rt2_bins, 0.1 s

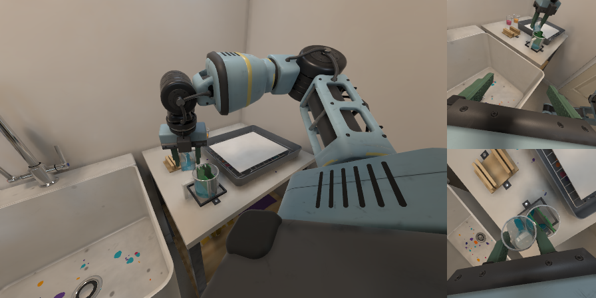R 472 -325 139, 16 -13 -98, -72 -70 -3, 49. L 447 86 165, 14 -86 -50, -99 -17 1, 110. Base. Head -58 32. Camera 186 -75 405, 46 -72 -52, -84 -54 0

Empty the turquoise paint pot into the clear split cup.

0 150 121 126 122 119 137 148 128 128 128 128 128 128 0 128 128 128 128 128
